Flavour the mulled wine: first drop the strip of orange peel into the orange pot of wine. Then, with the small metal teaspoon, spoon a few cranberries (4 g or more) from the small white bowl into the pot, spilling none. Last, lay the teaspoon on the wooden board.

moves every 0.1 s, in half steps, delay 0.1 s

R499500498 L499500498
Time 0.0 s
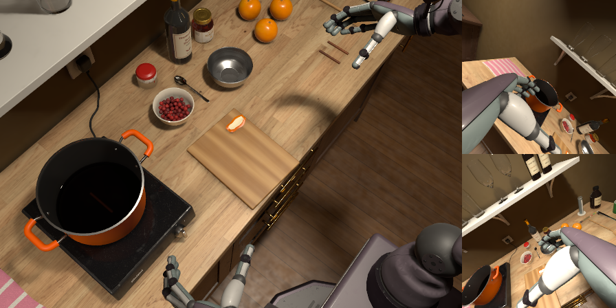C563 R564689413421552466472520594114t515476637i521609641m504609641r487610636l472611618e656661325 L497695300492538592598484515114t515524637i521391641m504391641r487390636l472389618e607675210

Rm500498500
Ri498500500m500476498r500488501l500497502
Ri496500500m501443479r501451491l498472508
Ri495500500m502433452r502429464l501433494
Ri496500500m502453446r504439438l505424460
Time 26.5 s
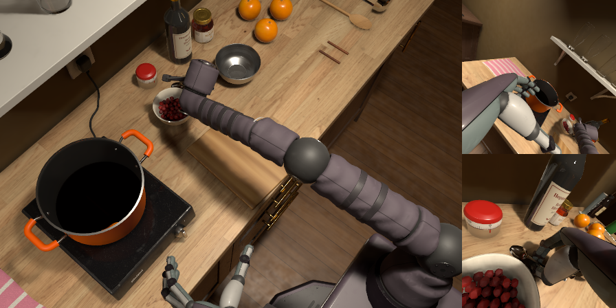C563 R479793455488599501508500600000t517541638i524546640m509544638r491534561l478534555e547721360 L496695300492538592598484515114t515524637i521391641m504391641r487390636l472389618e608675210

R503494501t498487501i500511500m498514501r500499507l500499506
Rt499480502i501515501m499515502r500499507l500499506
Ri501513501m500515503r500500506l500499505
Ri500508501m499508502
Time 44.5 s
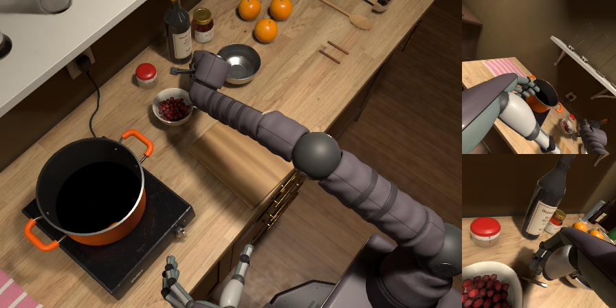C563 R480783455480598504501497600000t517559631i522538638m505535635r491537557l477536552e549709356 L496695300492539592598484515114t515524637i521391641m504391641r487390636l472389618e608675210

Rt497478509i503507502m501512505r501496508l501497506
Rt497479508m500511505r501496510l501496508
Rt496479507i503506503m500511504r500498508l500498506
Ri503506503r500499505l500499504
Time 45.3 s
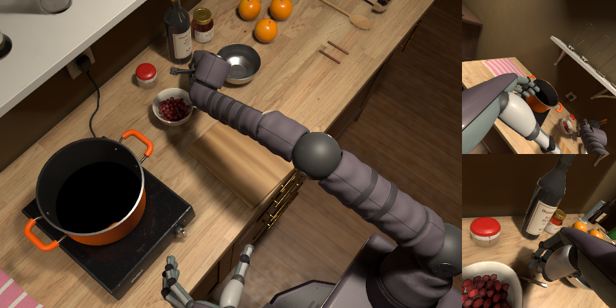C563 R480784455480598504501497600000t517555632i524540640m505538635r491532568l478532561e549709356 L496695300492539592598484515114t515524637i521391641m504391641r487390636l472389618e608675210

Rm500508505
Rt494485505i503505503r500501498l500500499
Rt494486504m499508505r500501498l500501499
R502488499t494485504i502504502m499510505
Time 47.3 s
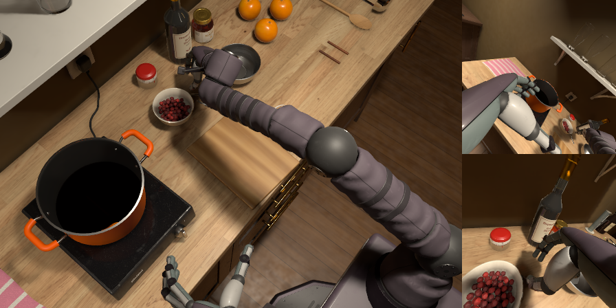C563 R479773451472596503488493599039t515514640i524571642m506565639r491532570l478532563e554697353 L496695300492539592598484515114t515524637i521391641m504391641r487390636l472389618e608675210

Rt501470498i495534498m500473453
Rt500475495i493523497m501486461
Rt500485496m501498478
Rm501500490
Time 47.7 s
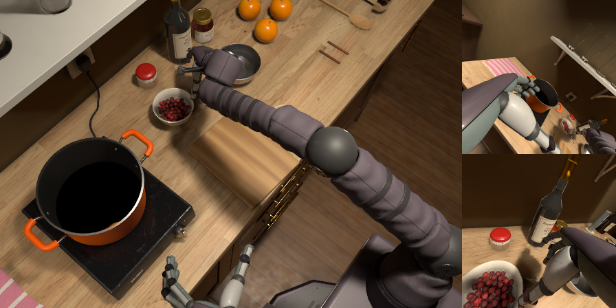C563 R479773451472596503488493599077t515480639i517608641m506534587r491532570l478532563e554697353 L496695300492538592598484515114t515524637i521391641m504391641r487390636l472389618e608675210

Rm500501495
hold
hold
hold
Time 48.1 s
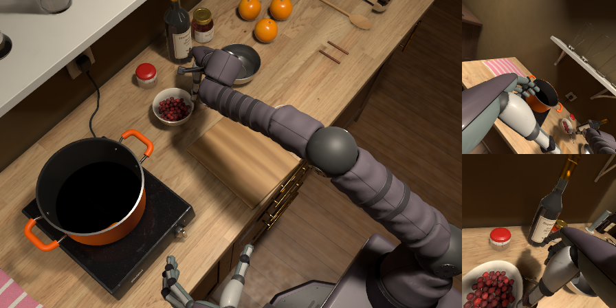C563 R479773451472596503488493599082t515475637i515610641m506535580r491532570l478532563e554697353 L496695300492538592598484515114t515524637i521391641m504391641r487390636l472389618e608675210

hold
hold
hold
hold
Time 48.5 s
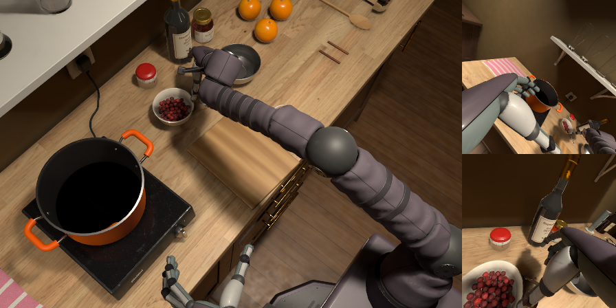C563 R479773451472596503488493599082t515475637i515610641m506535580r491532570l478532563e554697353 L496695300492539592598484515114t515524637i521391641m504391641r487390636l472389618e608675210

hold
Rt500517502i500489500
R502498499499500503500t500518503i500488500
Rt500516502i500489500
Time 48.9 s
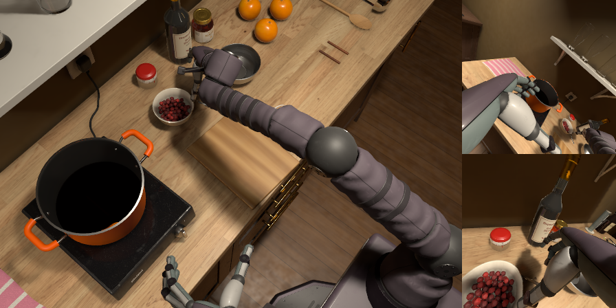C563 R479773451472596503488493599071t515484639i515604641m506535580r491532570l478532563e554697353 L496695300492538592598484515114t515524637i521391641m504391641r487390636l472389618e608675210

R502498499500500504500t500510500i500489500
R502500499t500507499i500489500
R502500499500500504500t500508493i500489498
Rt500512485i500488490
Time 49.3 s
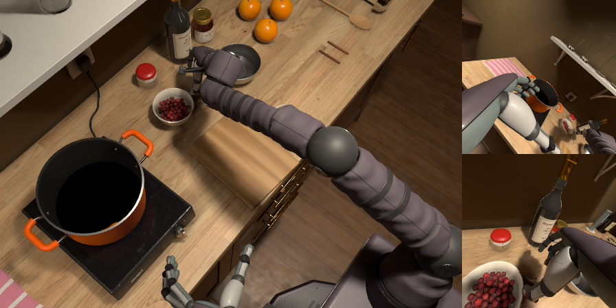C563 R479773451470595503488493599049t515499639i515589641m506535580r491532570l478532563e554697352 L496695300492538592598484515114t515524637i521391641m504391641r487390636l472389618e608675210

R503502498499500503500t500511483i500488485
R503502498499500503500t500510488i500488485
R502504499t500511495i500489491
R502502499500500504500t500511499i500489497
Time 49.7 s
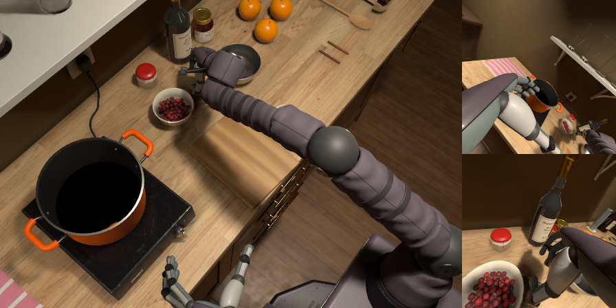C563 R479774451468595503488493599027t515512622i515573624m506535580r491532570l478532563e554696352 L496695300492539592598484515114t515524637i521391641m504391641r487390636l472389618e608675210

R502504499t501510500i501489499
R502504499t500499500i501498499m500500499
R502506499499500503500t500505498i501493496m500500497r500500497l500500497
R502506499t499497500i500497500m501500500r500499500l500499500
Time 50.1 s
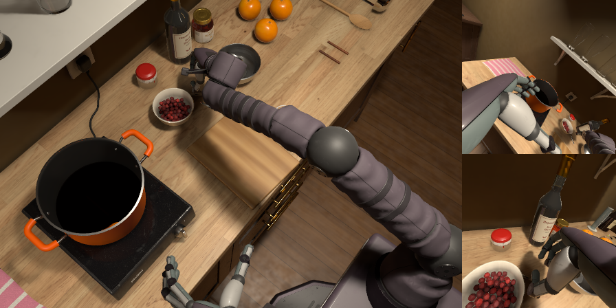C563 R479775451467594503488493599014t516521622i516564622m506535580r491532570l478532563e554696352 L496695300492539592598484515114t515524637i521391641m504391641r487390636l472389618e608675210

R502508499499500503500t500501500m500500501r500500501
R502508499500500504500i500500501l500500501
R502510499t501509498i501493497m500500498r500501498l500501498
R502510499500500504500t501503500i500499500m500500501r500501500l500501500
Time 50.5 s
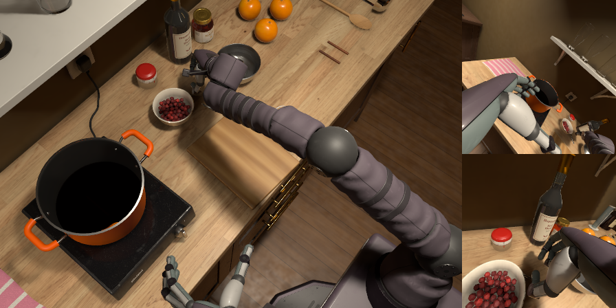C563 R479777451465594502489493599011t515522622i516560622m506535580r491532570l478531562e554697353 L496695300492539592598484515114t515524637i521391641m504391641r487390636l472389618e608675210

R502508499t501504499i501496499m500500499r500500499l500500499
R503510498499500503500t500498501i499503502m500500502r500499501l500500502
R504510500499500503500
R502512499r500500501l500500501
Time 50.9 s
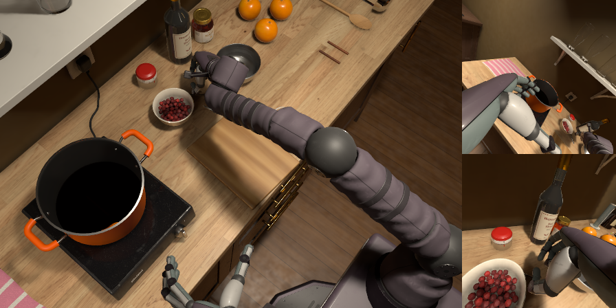C563 R479779451463593502489493599007t516525621i516559622m507535580r491532570l478532563e554697353 L496695300492539592598484515114t515524637i521391641m504391641r487390636l472389618e608675210

R502514499500500504500
R502516499
R503516501500500504500
R502514499
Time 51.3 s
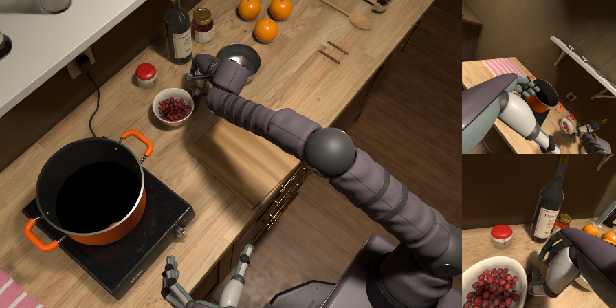C563 R479781451462592502489493599008t516525621i516560623m507535580r491532570l478532563e553698353 L496695300492539592598484515114t515524637i521391641m504391641r487390636l472389618e608675210

R502516499499500503500
R502516499
R502518499
R502520499
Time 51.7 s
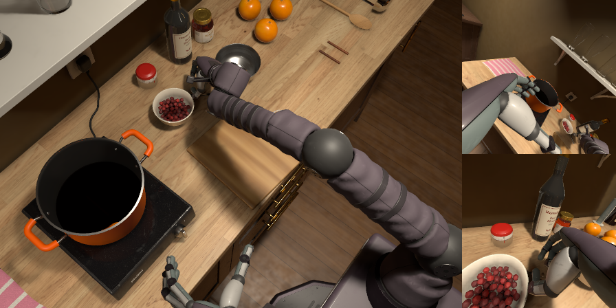C563 R479784451460592502489493599008t516525621i516560623m507535580r491532570l478532563e552700353 L496695300492539592598484515114t515524637i521391641m504391641r487390636l472389618e608675210

R502520499
R502520499
R502522499
R502524499
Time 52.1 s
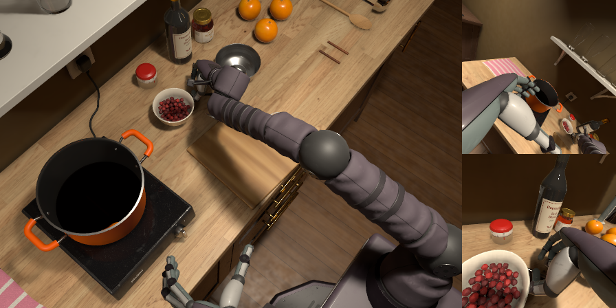C563 R479788451460592502489493599008t516525621i516560623m507535580r491532570l478532563e551702353 L496695300492539592598484515114t515524637i521391641m504391641r487390636l472389618e608675210

R502522499
R502514499
hold
hold
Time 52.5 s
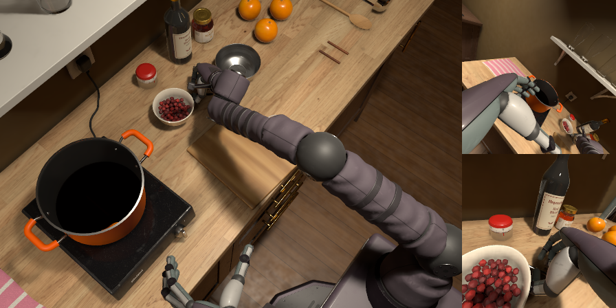C563 R479791451460592502489493599008t516525621i516560623m507535580r491532570l478532563e550704353 L496695300492539592598484515114t515524637i521391641m504391641r487390636l472389618e608675210

hold
hold
R502500499
R502506499
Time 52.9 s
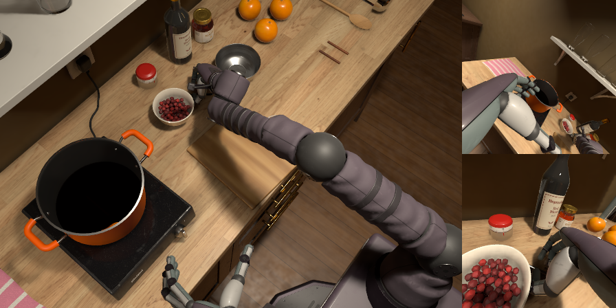C563 R479791451460592502489493599008t516525621i516560623m507535580r491532570l478532563e550704353 L496695300492538592598484515114t515524637i521391641m504391641r487390636l472389618e608675210

R502510499
R502512499
R502510499
R502510499
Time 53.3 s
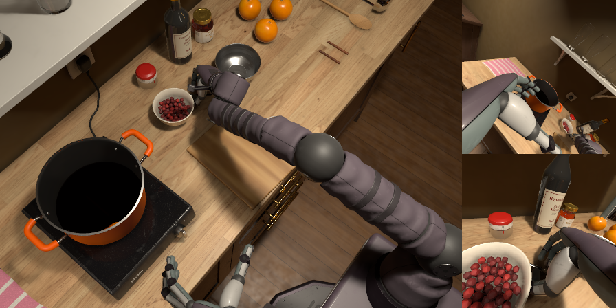C563 R479793451460592502489493599008t516525621i516560623m507535580r491532570l478532563e550705353 L496695300492539592598484515114t515524637i521391641m504391641r487390636l472389618e608675210

R502512499
R502512499
R502514499
R502514499
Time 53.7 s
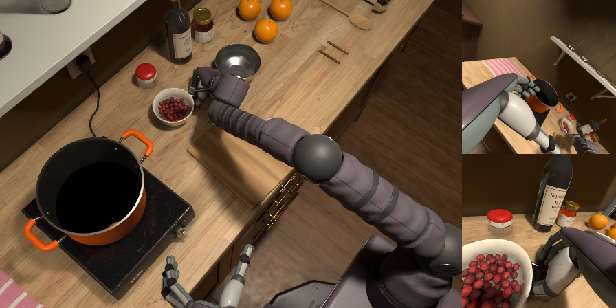C563 R479796451460592502489493599008t516525621i516560623m507535580r491532570l478532563e549706354 L496695300492539592598484515114t515524637i521391641m504391641r487390636l472389618e608675210

R502514499
R502512499
R502510499
R502498499t500499501
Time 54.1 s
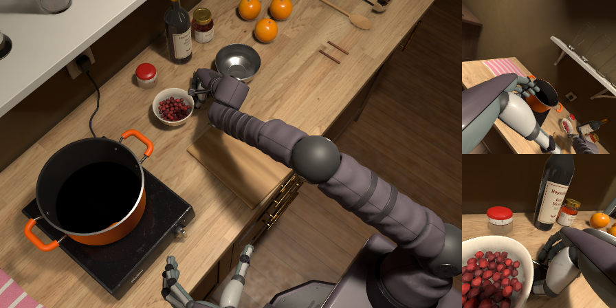C563 R479797451460592502489493599007t516525621i516560623m507535580r491532570l478532563e548708354 L496695300492538592598484515114t515524637i521391641m504391641r487390636l472389618e608675210

hold
hold
Rt499499501
hold
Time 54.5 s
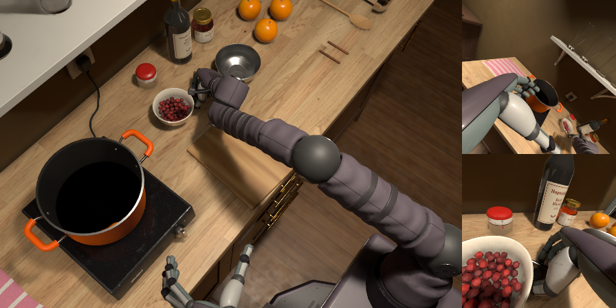C563 R479797451460592502489493599008t516525622i516560623m507535580r491532570l478532563e548708354 L496695300492539592598484515114t515524637i521391641m504391641r487390636l472389618e607675210

hold
R502494499
R502492499
hold
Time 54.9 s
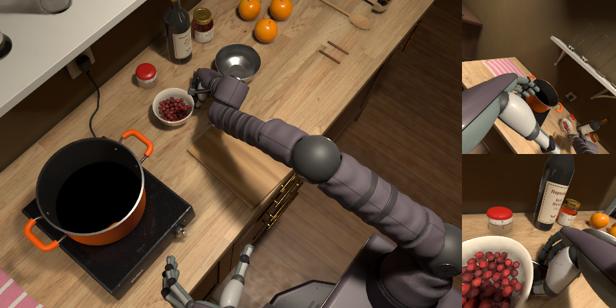C563 R479797451460592502489493599008t516524622i516560623m507535580r491532570l478532563e548708354 L496695300492539592598484515114t515524637i521391641m504391641r487390636l472389618e608675210

hold
hold
R502496499t500500499
hold
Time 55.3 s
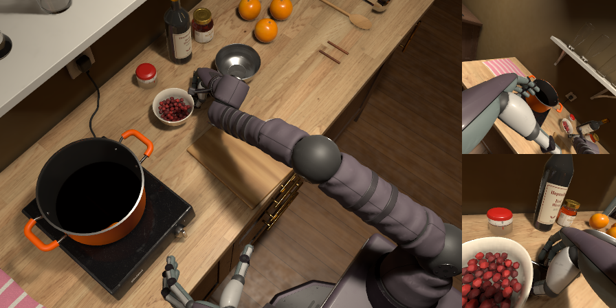C563 R479797451460592502489493599008t516524622i516560623m507535580r491532570l478532563e549707354 L496695300492538592598484515114t515524637i521391641m504391641r487390636l472389618e608675210

hold
Rt501505500i501495500
R499500498
Ri501495500
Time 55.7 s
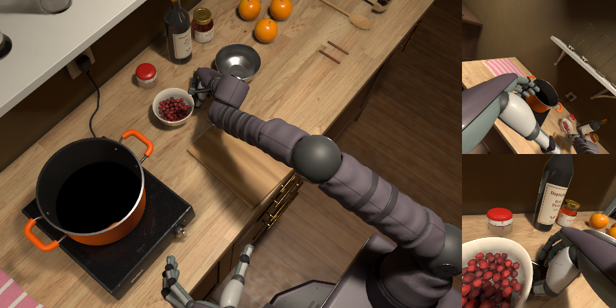C563 R479796451460592502489493599005t516526621i516558623m507535580r491532570l478532563e549707354 L496695300492538592598484515114t515524637i521391641m504391641r487390636l472389618e608675210

Ri500495500
Rt500501500i500495500
Rt499496500i500495500
Ri501494500
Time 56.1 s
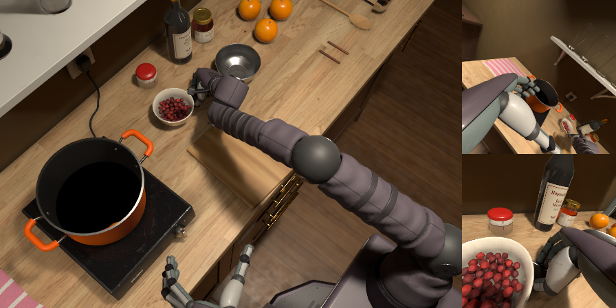C563 R479797451460592502489493599000t517529621i517552623m507535580r491532570l478532563e548707353 L496695300492539592598484515114t515524637i521391641m504391641r487390636l472389618e608675210

Rt500497500i501494499
Rt500503499i500499498m500500499r500500499
Rt501504500i500498499m500501500r500499500
Rt501505500i500499500r500499500
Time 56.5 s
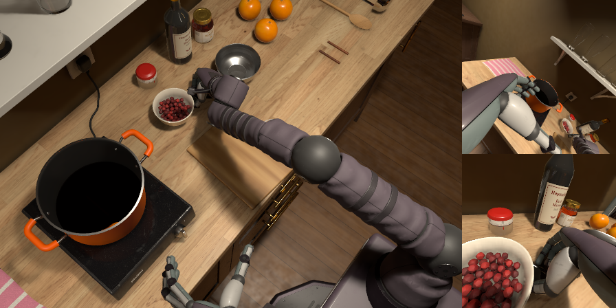C563 R479797451460592502489493599000t516528621i518548622m507535579r491532570l478532563e548707353 L496695300492539592598484515114t515524637i521391641m504391641r487390636l472389618e608675210

Rt501504501i500498501m500500501r500500501
Rt500501500i500499500r500501500
R502500499t500502499i501497498m500500497r500501497l500500498
Rm500500496r500500496l500500497
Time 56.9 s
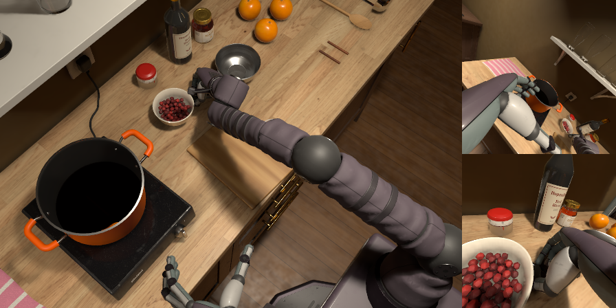C563 R479796451460592502489493599000t517530622i517548623m507535580r491532570l478532563e548707354 L496695300492538592598484515114t515524637i521391641m504391641r487390636l472389618e608675210

Rt500504499i501495498m500500496r500500496
Rm500500496r500500496l500501497
Rm500500496r500501496l500501497
Rm500500496l500501497
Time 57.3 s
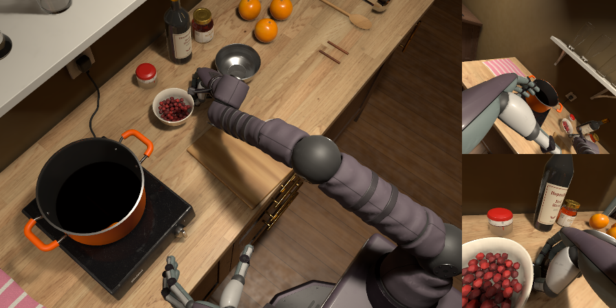C563 R479796451460592502489493599000t517531622i518546623m507535574r491533565l478532559e548707354 L496695300492538592598484515114t515524637i521391641m504391641r487390636l472389618e608675210

Rm500500496r500501497l500501497
hold
Rm500501498r500501498l500501498
Rt500502499i500498499m500501500r500501500l500500499
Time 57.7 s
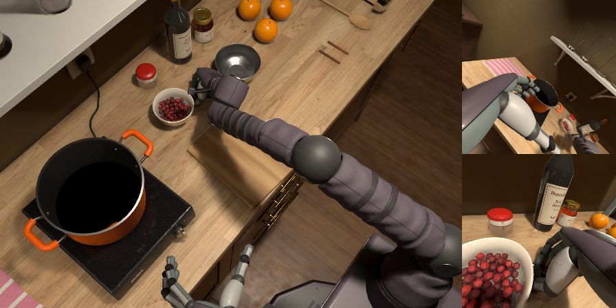C563 R479796451460592502489493599000t517531622i518546623m507535570r491534561l478534555e548707354 L496695300492539592598484515114t515524637i521391641m504391641r487390636l472389618e607675210

Rt500500499i500499500m500500501r500500501l500499501
Rt500498500i500502500
Rt500495501i500504500m500499501r500499501
Rt499490502i499513500m500500503r500499502l500500502
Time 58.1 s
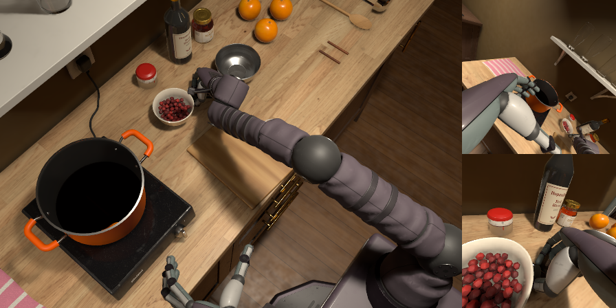C563 R479796451460592502489493599000t517530621i518547623m507535570r491534562l478533556e548707354 L496695300492539592598484515114t515524637i521391641m504391641r487390636l472389618e607675210

Ri498513500m500500506r500499505l500499504
Rt499498500i498508500m499500507r500499506l500499505
Rt500503499i499502500m499500506r500499505l500499504
Rr500500503l500500503
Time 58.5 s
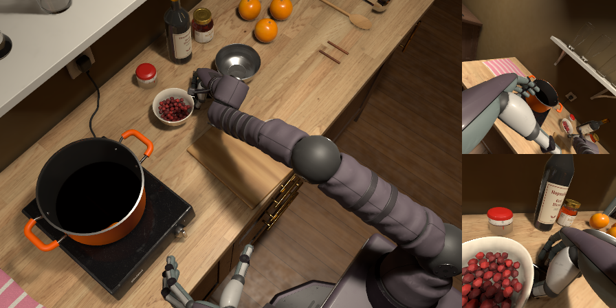C563 R479797451460592502489493599010t516523622i516560623m506535578r491532568l478532561e548707354 L496695300492538592598484515114t515524637i521391641m504391641r487390636l472389618e608675210

Rm500500502r500500502
R502498499l500500501
R502500499
R502502499
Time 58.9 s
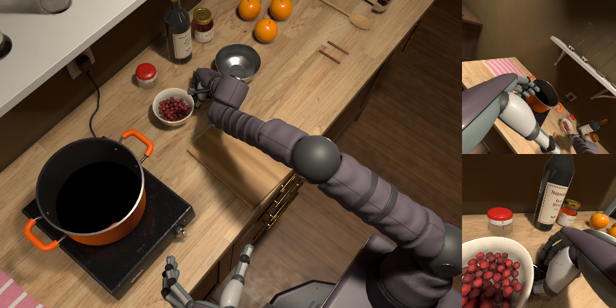C563 R479797451460592502489493599008t516525622i516560623m506535579r491532570l478532563e548707354 L496695300492538592598484515114t515524637i521391641m504391641r487390636l472389618e608675210

R502504499
R502504499
hold
hold
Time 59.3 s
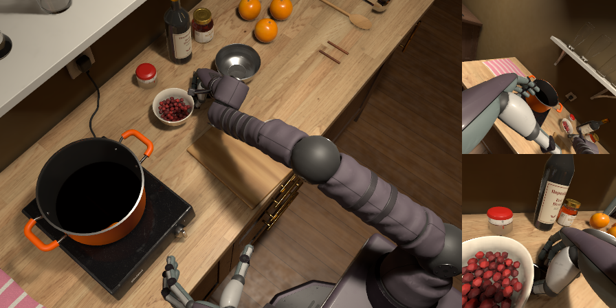C563 R479797451460592502489493599008t516525622i516560623m506535579r491532570l478532563e548708354 L496695300492538592598484515114t515524637i521391641m504391641r487390636l472389618e608675210

Rt500504500i501495500
hold
Ri500495500
Rt500502500i500495499
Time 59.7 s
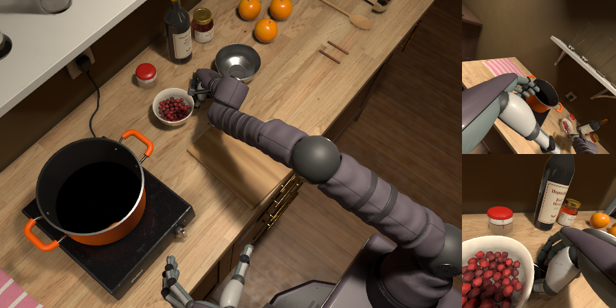C563 R479797450460592502489493599002t517528621i517556623m507535579r491532570l478532563e548708354 L496695300492539592598484515114t515524637i521391641m504391641r487390636l472389618e607675210

Rt500502500i501495499
Rt499497500i501494499
Ri500495500
Ri500495500
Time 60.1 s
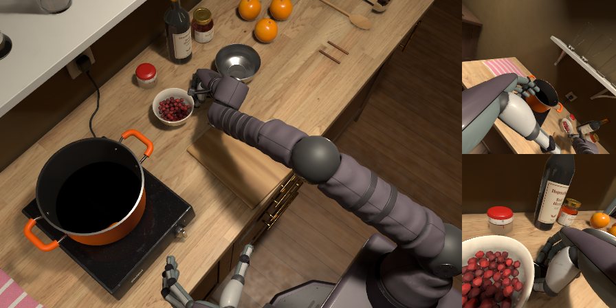C563 R479798451460592502489493599000t517529621i517551623m507535579r491532570l478532563e548708354 L496695300492539592598484515114t515524637i521391641m504391641r487390636l472389618e607675210

Rt499499501i499500500
Rt500502500i501498498m500500499r500500499l500500499
Rt500503500i501498498m500500496r500500496l500500497
R502502499
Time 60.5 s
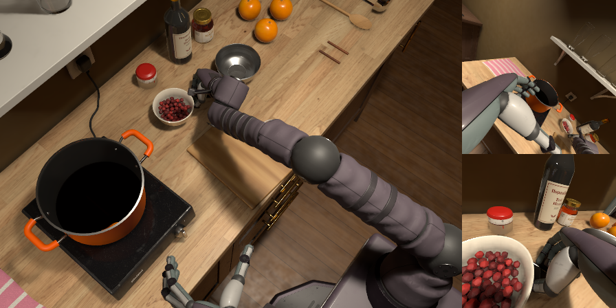C563 R479798450460592502489493599000t517528621i518549622m507535579r491532570l478532562e548708354 L496695300492538592598484515114t515524637i521391641m504391641r487390636l472389618e608675210

Rt500503500i500497499m500500496r500500496l500500497
R502504499m500500496r500501496l500501497
Rm500500496l500501497
Ri500496499m500500496r500501497l500501497
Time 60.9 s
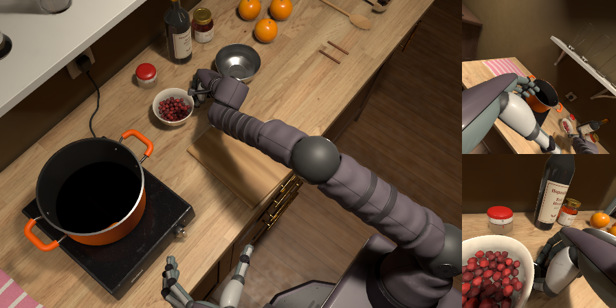C563 R479798450460592502489493599000t518531621i518548622m507535573r491533564l478532558e548708354 L496695300492538592598484515114t515524637i521391641m504391641r487390636l472389618e607675210

Ri501496499m500501497r500501497l500501497
R503506501t499501500
hold
hold
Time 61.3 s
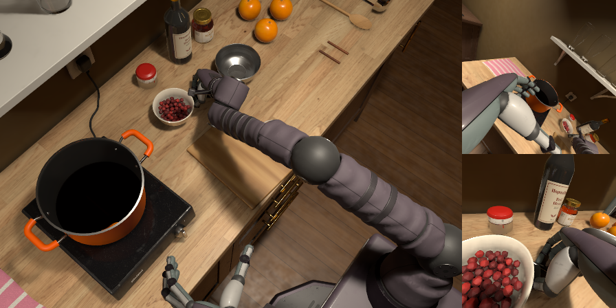C563 R479798450460592502489493599000t518531621i518548623m507536570r491534561l478534555e548708354 L496695300492538592598484515114t515524637i521391641m504391641r487390636l472389618e607675210

R501502502500506500500
R500496504500514500500
R501492506499522503500
R501486509500528504500
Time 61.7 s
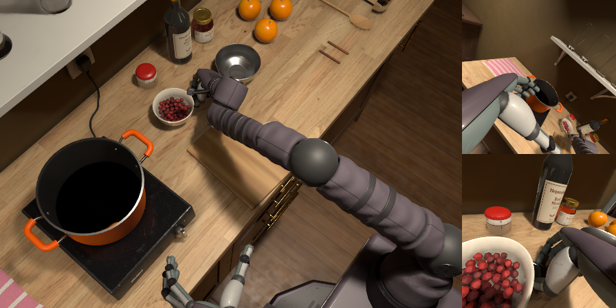C563 R479798451460592503493493600000t517531621i518548623m507536570r491534560l478534555e547709353 L496695300492539592598484515114t515524637i521391641m504391641r487390636l472389618e607675210

R502480508501530509500
R502472508503530512500i500497498
R504462507504526514500t500500499m500500501r500500501l500500501
R507452508503520517500m500500502r500500502
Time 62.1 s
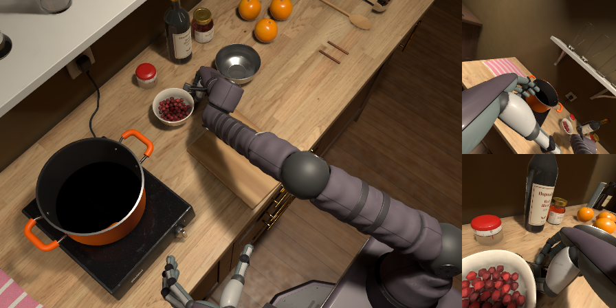C563 R479794453456589511512493599000t517531621i517548623m507536570r491534561l478534555e543713346 L496695300492539592598484515114t515524637i521391641m504391641r487390636l472389618e608675210

R507446505502510515500l500500502
R508442502502498515500t500502500i501497499
R509446499503488512500
R508450498502480511500
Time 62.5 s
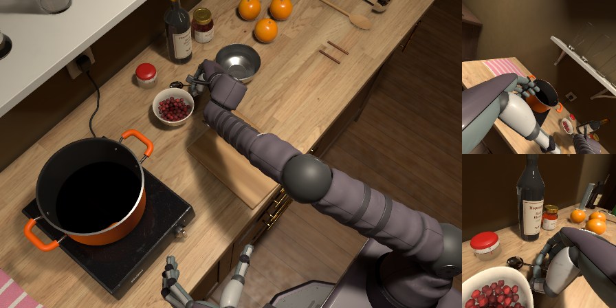C563 R479786454450585514515493599000t517530621i518547622m507536571r491534562l478534556e543710344 L496695300492538592598484515114t515524637i521391641m504391641r487390636l472389618e608675210

R508458498501474509500
R507462496500470507500
R506468494499470505500
R505468493500472504500
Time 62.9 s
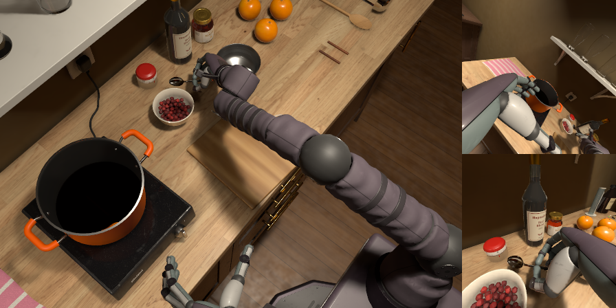C563 R480779453444583506501493600000t516530622i518546622m507536571r491534562l478534557e551699349 L496695300492538592598484515114t515524637i521391641m504391641r487390636l472389618e608675210

R503476494500480504500
hold
hold
hold
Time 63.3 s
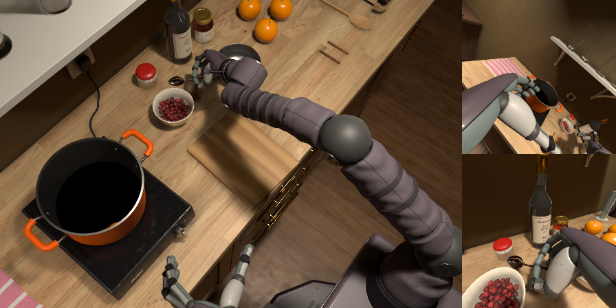C563 R480776452442582500491493599000t516530622i518546622m507536571r491534562l478534557e559692357 L496695300492538592598484515114t515524637i521391641m504391641r487390636l472389618e607675210

hold
R520498486497504499500
R539498471496510500500t501503499m500500501r500500501
R563498454491516501500
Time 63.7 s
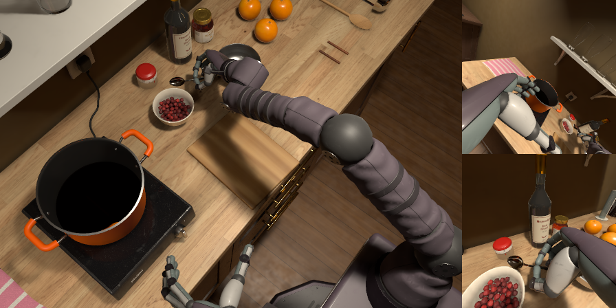C563 R481776451442582500492494599000t516530622i518546622m507536571r491534562l478534557e560692357 L496695301492539592598484515114t515524637i521391641m504391641r487390636l472389618e608675210

R582500446488520500500
R594502443486522499500
R601504444484522500500
R605506446484524500500
